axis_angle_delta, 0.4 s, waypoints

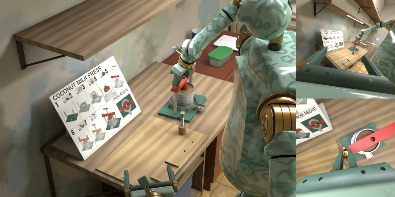R 292 -531 189, 30 -23 -93, -62 -78 -1, 15. L 379 225 343, 16 -98 -7, -99 -16 5, 110. Base. Camera 322 1128 1175, 5 -84 -54, -100 -5 -2

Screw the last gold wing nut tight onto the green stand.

right position: 0.0 0.0 -0.4; rotation: -0.43 -0.86 0.26 0.1; gripper: 0.0
left position: 0.0 0.0 0.0
base: 0.0 0.0 0.0
